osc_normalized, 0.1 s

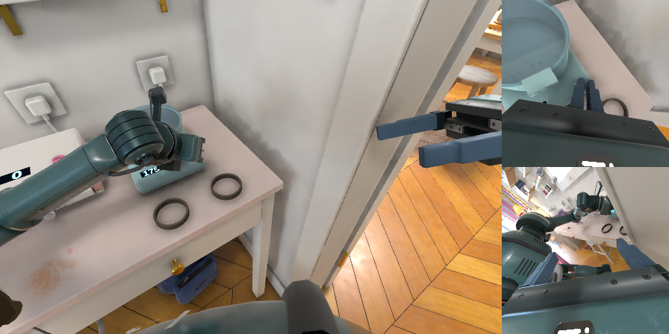R 375 -124 245, -18 94 -28, 90 5 -43, 110. L 498 225 68, 70 0 -72, 1 -100 1, 7. Camera 110 15 434, 70 13 -70, 19 -98 0

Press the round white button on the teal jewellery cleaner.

[0.000, 0.000, 0.000, 0.000, 0.000, 0.000, -1.00, -0.053, -0.031, 0.086, 0.000, 0.000, 0.000, 0.15]
